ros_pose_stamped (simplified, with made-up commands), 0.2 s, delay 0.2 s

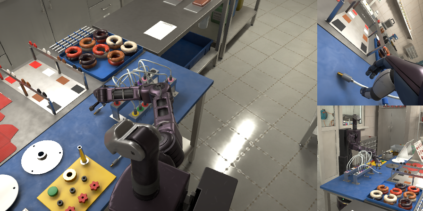R 558 -473 80, 4 -25 -97, 87 -47 15, 28, tips 13 19 104, 20 60 105, 5 60 106, -8 33 55, -18 33 50. Base. Camera -114 269 1077, 30 -62 -73, -90 -44 0
pose: {position: {x: 0.5584, y: -0.4728, z: 0.0797}, orientation: {x: 0.857, y: 0.499, z: -0.047, w: 0.117}}
gripper: {position: 0.0280}
thumb: {thumb_x: 0.0128, thumb_y: 0.0191, thumb_z: 0.1043}
index: {index_x: 0.0198, index_y: 0.0596, index_z: 0.1054}
middle: {middle_x: 0.0055, middle_y: 0.0600, middle_z: 0.1055}
ring: {ring_x: -0.0083, ring_y: 0.0332, ring_z: 0.0553}
little: {little_x: -0.0183, little_y: 0.0331, little_z: 0.0495}
base: {forward: 0.0000, left: 0.0000, turn_left: 0.000}

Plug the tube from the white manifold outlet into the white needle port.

pose: {position: {x: 0.5815, y: -0.4525, z: 0.0339}, orientation: {x: 0.845, y: 0.509, z: -0.088, w: 0.141}}
gripper: {position: 0.0284}
thumb: {thumb_x: 0.0127, thumb_y: 0.0193, thumb_z: 0.1043}
index: {index_x: 0.0195, index_y: 0.0600, index_z: 0.1056}
little: {little_x: -0.0180, little_y: 0.0331, little_z: 0.0490}
